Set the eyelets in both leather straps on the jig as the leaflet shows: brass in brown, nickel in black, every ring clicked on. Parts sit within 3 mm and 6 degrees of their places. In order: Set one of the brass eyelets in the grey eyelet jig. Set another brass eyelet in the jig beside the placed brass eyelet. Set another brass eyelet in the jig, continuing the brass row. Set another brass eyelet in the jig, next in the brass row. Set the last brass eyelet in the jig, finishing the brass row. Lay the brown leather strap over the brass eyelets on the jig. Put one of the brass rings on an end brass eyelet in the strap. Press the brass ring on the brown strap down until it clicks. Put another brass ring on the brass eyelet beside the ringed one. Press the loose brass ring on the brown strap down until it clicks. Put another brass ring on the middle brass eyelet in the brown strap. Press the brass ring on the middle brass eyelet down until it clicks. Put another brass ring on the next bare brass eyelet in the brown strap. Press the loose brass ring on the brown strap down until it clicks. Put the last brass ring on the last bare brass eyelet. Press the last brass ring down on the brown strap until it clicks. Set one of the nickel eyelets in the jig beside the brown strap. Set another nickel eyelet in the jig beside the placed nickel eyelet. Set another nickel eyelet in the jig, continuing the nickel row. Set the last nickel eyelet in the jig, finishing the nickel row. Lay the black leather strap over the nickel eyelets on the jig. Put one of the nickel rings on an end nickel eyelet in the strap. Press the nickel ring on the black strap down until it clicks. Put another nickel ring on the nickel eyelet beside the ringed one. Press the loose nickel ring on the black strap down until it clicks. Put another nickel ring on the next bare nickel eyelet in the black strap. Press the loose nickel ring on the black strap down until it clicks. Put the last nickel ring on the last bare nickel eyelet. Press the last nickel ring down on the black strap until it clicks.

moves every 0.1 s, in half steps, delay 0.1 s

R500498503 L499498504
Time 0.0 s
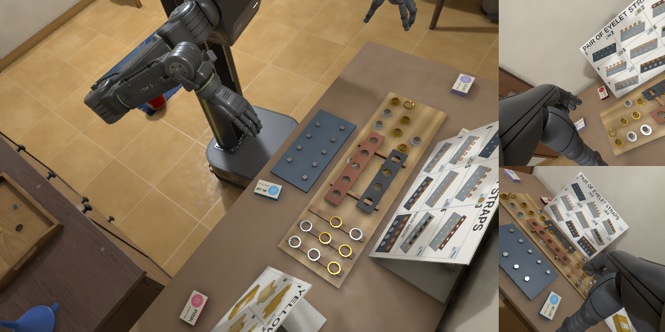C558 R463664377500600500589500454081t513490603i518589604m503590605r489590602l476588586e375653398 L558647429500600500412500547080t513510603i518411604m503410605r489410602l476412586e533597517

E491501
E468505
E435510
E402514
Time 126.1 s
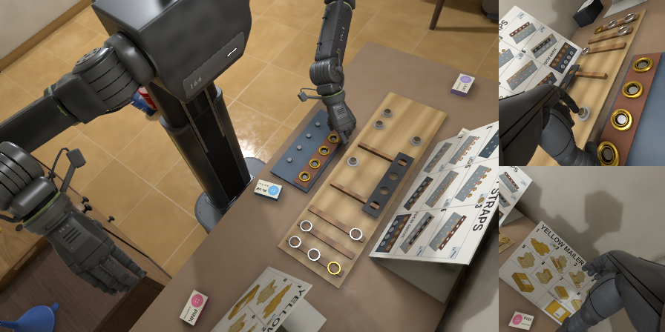C558 R421626284500600500573500432081t513490603i518589604m503590605r489590602l476588586e342615326 L526713390501600500463500593029t513490591i513432592m506464562r492466555l483467550e535641482

L528488342
L527494340
L525498341
L518500339
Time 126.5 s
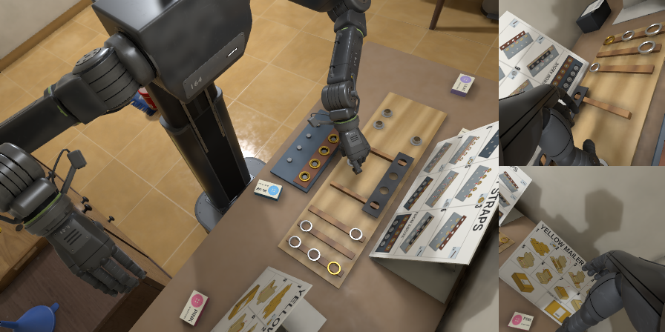C558 R422627284500600500573500432081t513490603i518589604m503590605r489590602l476588586e342614326 L531711367500600501463500593027t513488590i513433591m506464562r492466555l483467550e539651461

L509500338
L495502339
L478502341e466512344
L459502347
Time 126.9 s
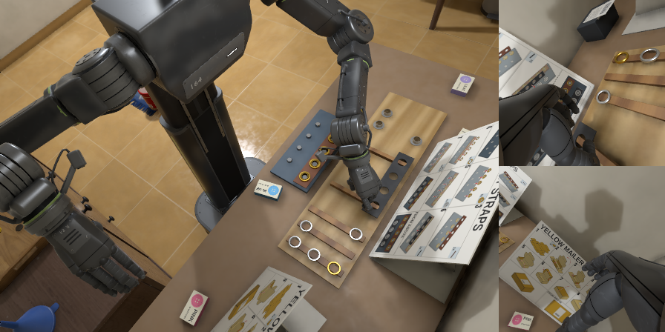C558 R422627284500600500573500432081t513490603i518589604m503590605r489590602l476588586e342614326 L532711337500600501463499593026t513488590i513433591m506464562r492466555l483467550e537657436

L438502354
L422506363
L417516377
L422530397e416488386
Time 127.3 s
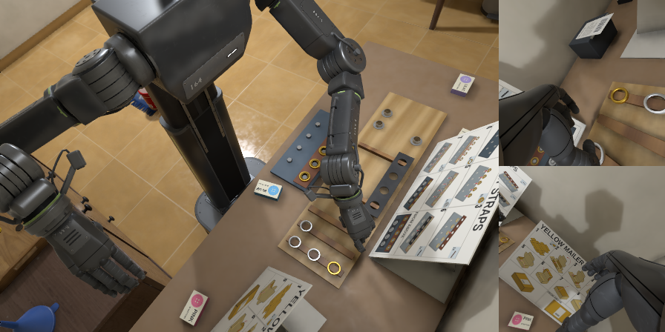C558 R422627284500600500573500432081t513490603i518589604m503590605r489590602l476588586e342615327 L522712313500600501463499593026t513488590i513433591m506464562r492466555l483467550e528658411

L439542425e432482410
L464550456e452482437
L484544480e471488462
L496528495e484494480
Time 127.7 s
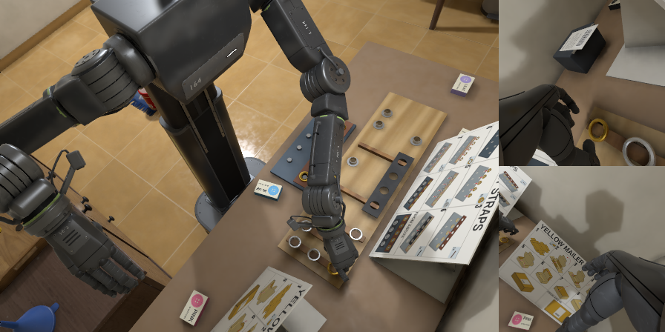C558 R421627284500600500573500432081t513490603i518589604m503590605r489590602l476588586e342615326 L513719300500600501463500593026t513488590i513433591m506464562r492466555l483467550e516656395

hold
hold
hold
hold
hold
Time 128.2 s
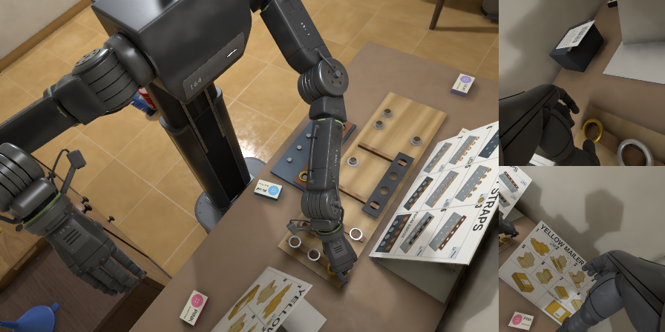C558 R422627284500600500573500432081t513490603i518589604m503590605r489590602l476588586e342615326 L512721300501600500463500593026t513488590i513433591m506464562r492466555l483467550e514655393

L500514504e495496493
L500528504t500498500i500503500e491494488
L500532504t501496500i501505500e488496485
L499526503t501496500
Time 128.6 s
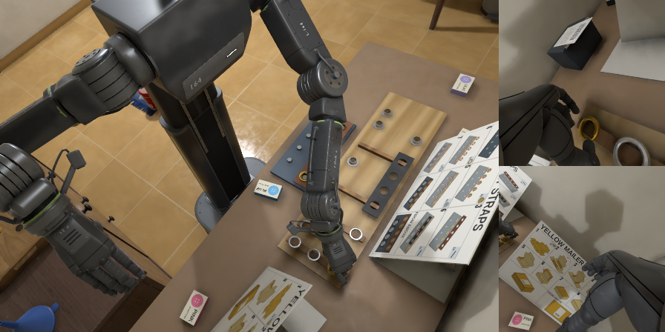C558 R422627284500600500573500432081t513490603i518589604m503590605r489590602l476588586e342614326 L512724300501600500463500593025t513487590i513435591m506464562r492466555l483467550e514655393

L499516503t501496500i501505500
L499508503i500505500
Li500505500
Lt500503500i500501500
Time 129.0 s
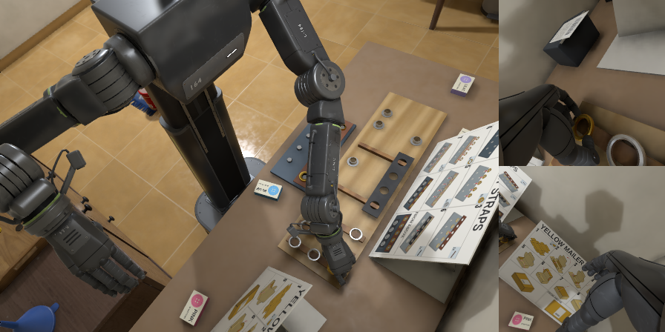C558 R422627284500600500573500432081t513490603i518589604m503590605r489590602l476588586e342615326 L512727300501600500463500593018t514483590i514440592m506464562r492466555l483467550e512655391

L501500504501498502500t499500500i500502499m500500499l500500499
Lt500496499i501504498m500500497r500500498l500500498
Lt500493499i501505498
Lm500500497r500500497l501500498
Li501507499m500500497l501500498
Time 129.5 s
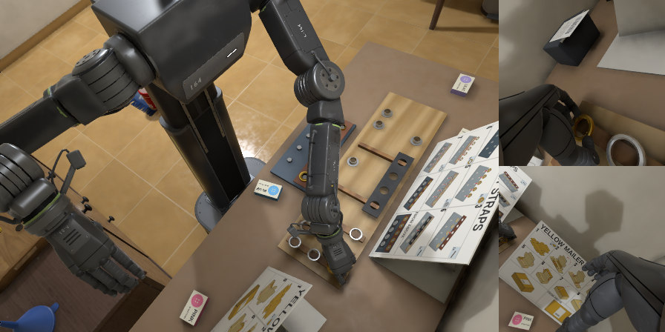C558 R422627284500600500573500432081t513490603i518589604m503590605r489590602l476588586e342615326 L512727300500600500462500593018t514483591i514441591m506464560r492466554l482467549e512654391

L501498502t500497499i500505499r500500498
L499492503t500496499m500500497r500500498l500500498
L499482503i501506498r500500498l500500498
L499466503t500498499i501504499m500500498r500500498
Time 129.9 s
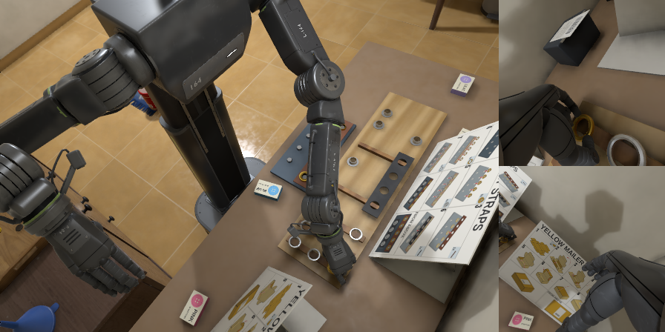C558 R422627284500600500573500432081t513490603i518589604m503590605r489590602l476588586e342615326 L512727300500600500462499593018t514483591i514441592m506464557r492467552l483467547e512654391

L500450506498504501500m500499499r500499499l500499499e536484510
L503434520498516501500m500499500e562478528
L508424544500530500500e586472551
L516434586500544500500t500497498i500505498r500499500e608476587
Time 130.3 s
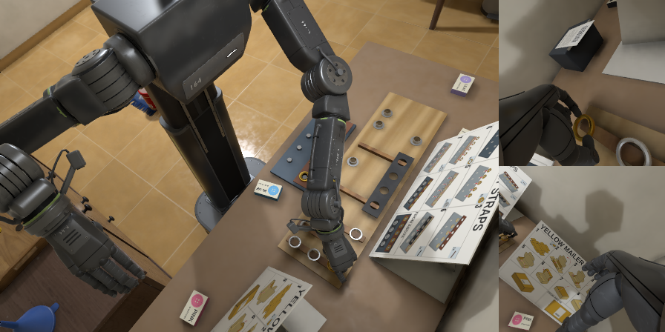C558 R422627284500600500573500432081t513490603i518589604m503590605r489590602l476588586e342615326 L512720301500600500465500594018t514483591i514441592m506463555r492466550l482466545e518653394

L520450627500554500500i500506498r500499499e616474619
L525472655500560500500t500496498m500500499l500499499e612468637
L526486670501562502500t500495498i501507498m500500498r500499498
L527496672503562501500i501508497
